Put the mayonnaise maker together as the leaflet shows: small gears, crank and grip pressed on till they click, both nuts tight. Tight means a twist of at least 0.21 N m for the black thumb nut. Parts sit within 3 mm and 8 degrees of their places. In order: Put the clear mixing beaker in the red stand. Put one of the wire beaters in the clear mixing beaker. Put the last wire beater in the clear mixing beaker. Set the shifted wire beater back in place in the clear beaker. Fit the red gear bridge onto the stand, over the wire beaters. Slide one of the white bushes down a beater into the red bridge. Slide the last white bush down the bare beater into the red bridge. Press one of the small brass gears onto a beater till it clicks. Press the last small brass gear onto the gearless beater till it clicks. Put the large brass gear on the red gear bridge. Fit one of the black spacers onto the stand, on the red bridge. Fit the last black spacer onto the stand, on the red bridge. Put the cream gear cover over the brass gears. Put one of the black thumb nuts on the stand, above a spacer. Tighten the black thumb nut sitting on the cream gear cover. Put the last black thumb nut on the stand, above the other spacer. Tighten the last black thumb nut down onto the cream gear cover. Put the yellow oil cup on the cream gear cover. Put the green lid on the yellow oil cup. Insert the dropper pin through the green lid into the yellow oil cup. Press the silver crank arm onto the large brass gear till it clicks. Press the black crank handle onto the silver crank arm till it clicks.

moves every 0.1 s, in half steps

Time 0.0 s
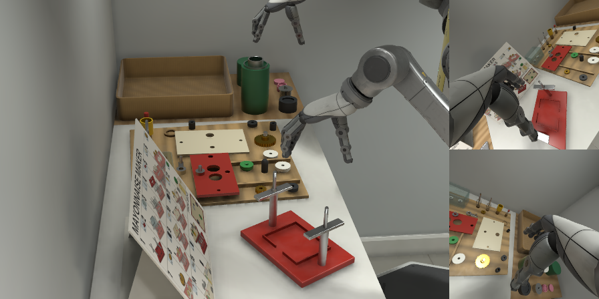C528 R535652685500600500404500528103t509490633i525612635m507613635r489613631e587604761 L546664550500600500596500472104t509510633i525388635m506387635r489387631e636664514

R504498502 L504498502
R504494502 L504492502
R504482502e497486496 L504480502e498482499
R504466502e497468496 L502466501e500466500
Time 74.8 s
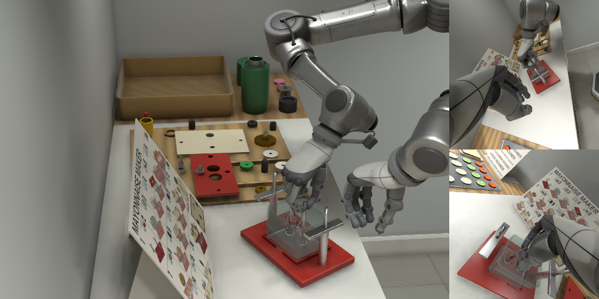C528 R540697546500600500418500443000t518540622i519560624m507548568r489546560e537636647 L563665491500600500560500420014t516465634i525434635m506434635r489434631e660638460

hold
Rt500499500i500501499
Ri500501500
Rt499495500i499505500m500500501r500500501
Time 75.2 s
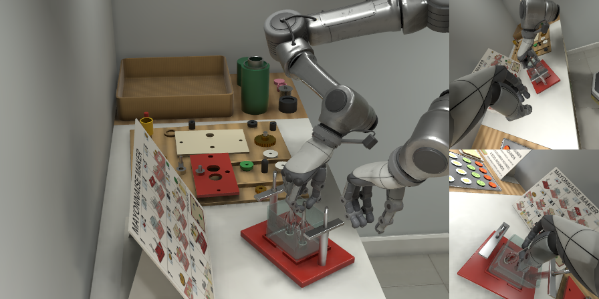C528 R540697546500600500418500443000t518538622i519561623m507548568r489546560e537636647 L563665491500600500560500420014t516465634i525434635m506434635r489434631e660638460

Rt499494500i499507500m500499506r500498505
Ri499506500m500498508r501497507
Rt500498500m500499508r501498507
Rm500500506r500500506
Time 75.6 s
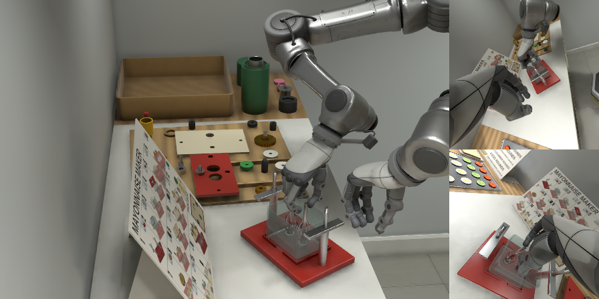C528 R540697546500600500418500443008t517533622i518568624m507546576r489543567e537636647 L563665491500600500560500420014t516465634i525434635m506434635r489434631e660638460

hold
hold
Rm499501501r500500501
hold
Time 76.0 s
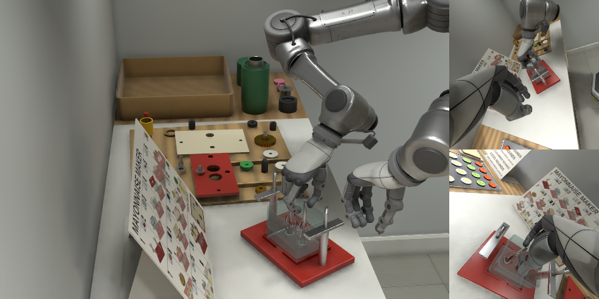C528 R540697546500600500418500443009t517533622i518569624m507547579r489544571e537636647 L563665491500600500560500420014t516465634i525434635m506434635r489434631e660638460

hold
R502480501
R502464501
R502460501
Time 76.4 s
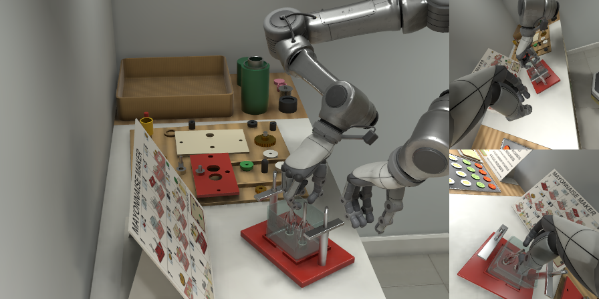C528 R540693546500600500418500443009t517533622i518569624m506547580r489544571e537634647 L563665491500600500560500420014t516465634i525434635m506434635r489434631e660638460

R502468501
R502480501
hold
hold
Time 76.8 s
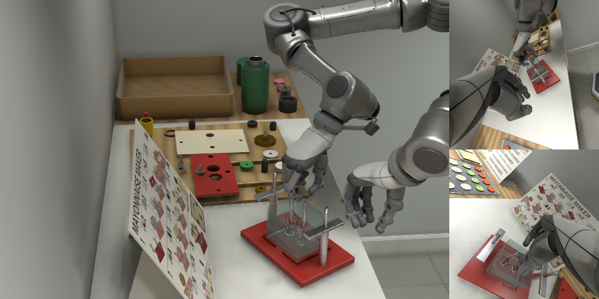C528 R540689546500600500418500443009t517533622i518569624m506547580r489544571e536632647 L563665491500600500560500420014t516465634i525434635m506434635r489434631e660638460

hold
R501478503
R497458510500496500500t500503500i501496499m500500499r500500499
R481452533500486500500t500500501i500499500m500500501r500500501e497456544
